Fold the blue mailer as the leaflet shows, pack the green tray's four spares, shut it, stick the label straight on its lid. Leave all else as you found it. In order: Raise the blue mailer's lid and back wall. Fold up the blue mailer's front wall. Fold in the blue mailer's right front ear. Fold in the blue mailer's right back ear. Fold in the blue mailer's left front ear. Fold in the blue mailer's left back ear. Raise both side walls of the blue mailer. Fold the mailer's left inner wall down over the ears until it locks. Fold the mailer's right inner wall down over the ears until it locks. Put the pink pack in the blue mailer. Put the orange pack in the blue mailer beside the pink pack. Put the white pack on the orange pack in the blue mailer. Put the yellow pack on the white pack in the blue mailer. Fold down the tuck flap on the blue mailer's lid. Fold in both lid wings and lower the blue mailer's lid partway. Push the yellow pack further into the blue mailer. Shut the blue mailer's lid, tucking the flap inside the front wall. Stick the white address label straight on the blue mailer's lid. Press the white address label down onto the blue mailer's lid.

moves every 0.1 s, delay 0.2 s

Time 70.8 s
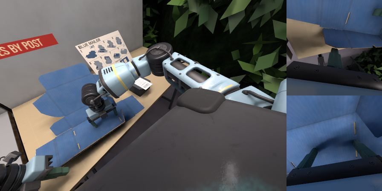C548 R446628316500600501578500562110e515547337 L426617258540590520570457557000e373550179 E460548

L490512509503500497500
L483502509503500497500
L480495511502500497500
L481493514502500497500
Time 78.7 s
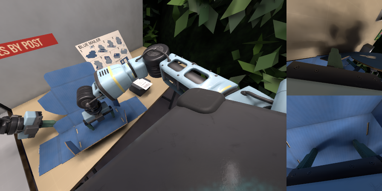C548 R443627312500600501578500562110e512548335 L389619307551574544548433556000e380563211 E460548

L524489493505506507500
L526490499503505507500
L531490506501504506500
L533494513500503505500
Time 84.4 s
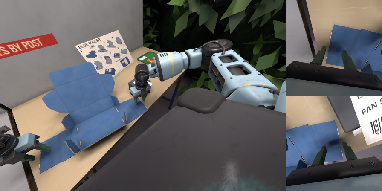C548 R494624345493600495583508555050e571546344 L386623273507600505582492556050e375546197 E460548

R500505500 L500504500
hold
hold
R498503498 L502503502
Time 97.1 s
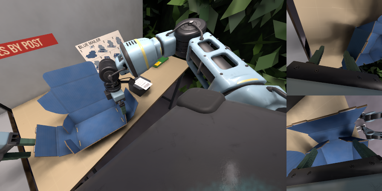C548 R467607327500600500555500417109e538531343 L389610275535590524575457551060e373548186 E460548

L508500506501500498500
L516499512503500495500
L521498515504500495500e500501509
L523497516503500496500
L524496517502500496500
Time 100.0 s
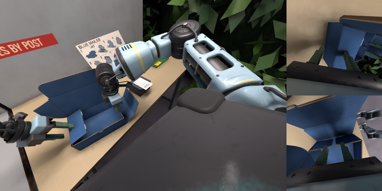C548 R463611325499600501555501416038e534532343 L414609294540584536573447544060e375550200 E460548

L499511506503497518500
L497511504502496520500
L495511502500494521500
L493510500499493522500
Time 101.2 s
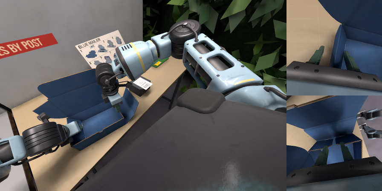C548 R463610325499600501555501416037e534532343 L412619297472585544583499555061e381544218 E460548

L500501501500500500460
L500501501500500500460
L499501500500500500460
L496500499499500501460
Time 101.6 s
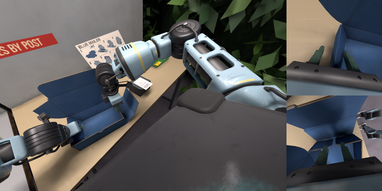C548 R463610325499600501555501416037e534532343 L412619297472585544583499556056e382544218 E460548

L495500499499500501472
L499500501500500500500
L502501502
L501503502
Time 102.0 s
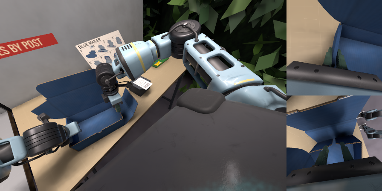C548 R464610325500600501555501416038e535532343 L412619296472586543583499555010e381544218 E460548

L501505502
L502506502
L502506502
hold
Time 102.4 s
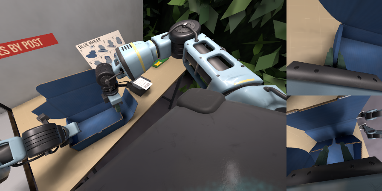C548 R463610325499600501555501416037e534532343 L412619296472585544583499555009e381544218 E460548

hold
L502509502500500500508
L502511502
L502515502
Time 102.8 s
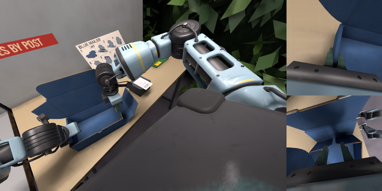C548 R463610325499600501555501416037e534532343 L411619296472585544583499555008e381544218 E460548

L502518502499500500508
L503520502
L502520502499500499508
L502520502
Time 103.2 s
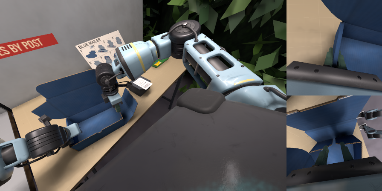C548 R463610325499600501555501416037e534532343 L411622297471585544583500555011e381546218 E460548

L502520502
L502522502501500501500
L501522502
L501522502
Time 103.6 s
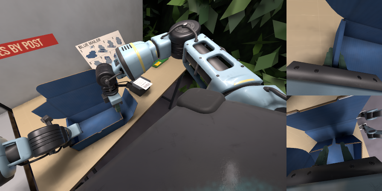C548 R463610325499600501555501416038e534532343 L411624297473586542583499555011e381547219 E460548

hold
hold
L501515503502500502511
L501509503
L501504503
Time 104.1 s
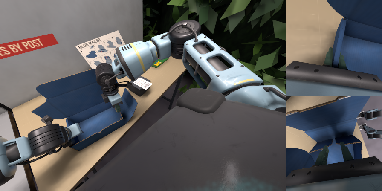C548 R463610325499600501555501416038e534532343 L411624297473587542583499555011e381547219 E460548

L501499503
L501494503e502495503
L500490503
L499490502
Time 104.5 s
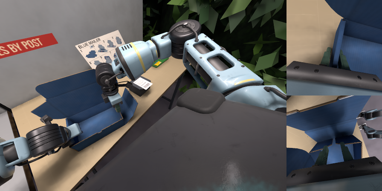C548 R464610325500600501555501416038e534532343 L412623296473587542584499555022e381546218 E460548

L499493501
hold
hold
hold
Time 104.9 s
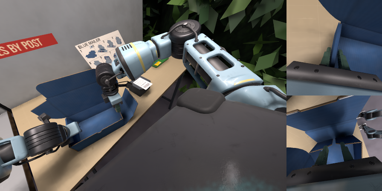C548 R464610325500600501555501416038e534532343 L412619297472586543583500555022e381544218 E460548

L500501500500500500478
hold
hold
hold
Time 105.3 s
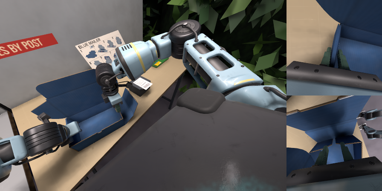C548 R464610325500600501555501416038e534532343 L412619297471585543583500555015e381544218 E460548

hold
L502503501
L502505501
L502506502
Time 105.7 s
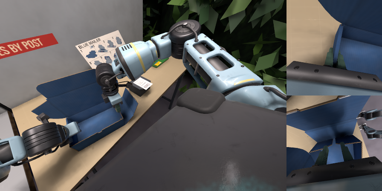C548 R464610325500600501555501416038e534532343 L411619296471585543583500555008e381544218 E460548

L503507502
hold
hold
L503510502500500500508
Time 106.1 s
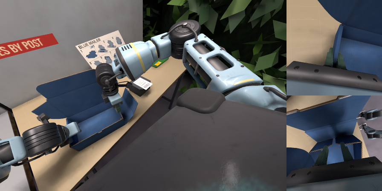C548 R463611325499600501555501416038e534532343 L411619297472585544583500555008e381544218 E460548

L503512502
L503515501
L503518501
L503520501
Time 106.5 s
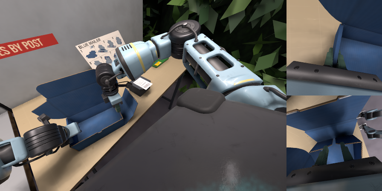C548 R463611325499600501555501416038e534532343 L411620297471585544583500555009e381545218 E460548

L503520501
L503521501
L502522502500500500508
L502521502
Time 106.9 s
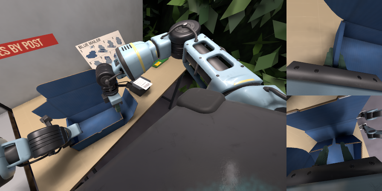C548 R463611325499600501555501416038e534532343 L411623297472586543583499555010e381547219 E460548

L502522502
hold
hold
hold
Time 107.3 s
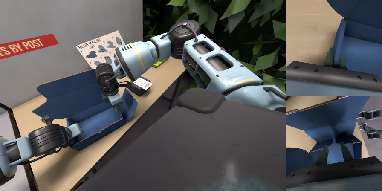C548 R463611326499600501555501416038e534532343 L411624297473587542583499555010e381547219 E460548

hold
R499502502500500500500
hold
R499502502
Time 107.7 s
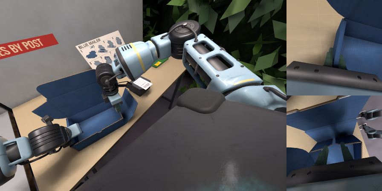C548 R463611326499600501555501416038e534532343 L411624297473587542583499555010e381547219 E460548

hold
R499501502
hold
hold
R499502502
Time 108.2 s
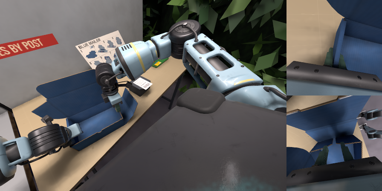C548 R463610326499600501555502416039e534532343 L411624297473587542583499555010e381547219 E460548

hold
R499502502500500500521 L501516502502500502512
L502506501
R500495501499500499500 L502502499500499500500
R503483499 L502503497494499497500
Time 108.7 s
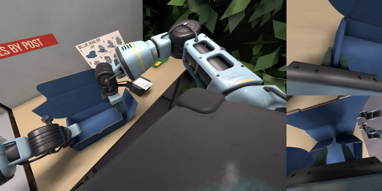C548 R463609325499600502555502416050e534532343 L412624296474587541584499555022e381547219 E460548

R505468500499498501500 L503506496488499493500
R508462503500493502500 L503509496483499490500
R513468508500482503500 L502509497481500487500
R518477513499466506500e535495503 L501507499480500486500
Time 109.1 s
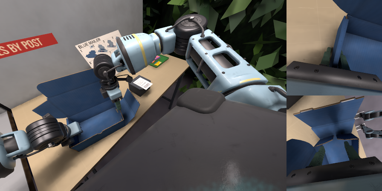C548 R465600325499600500557501418060e537528343 L413625294481594529583500556022e382545220 E460548

R522485516498456508500e544512506 L501507500480500487500
R524488517499453509500e543521505 L501506500482500488500
R526493517500454508500e542519502 L501504500485500490500
R527497519501456510500e543515498 L501504500488500493500
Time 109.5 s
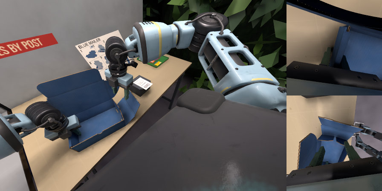C548 R473589330490599496590508457060e552526344 L414626294500600500583500555021e386546225 E460548

R530507520502458511500e545516495 L501504500491500494500
R531512522502460512500 L501504500495500497500
R531516522503461512500
R525526516503471509500
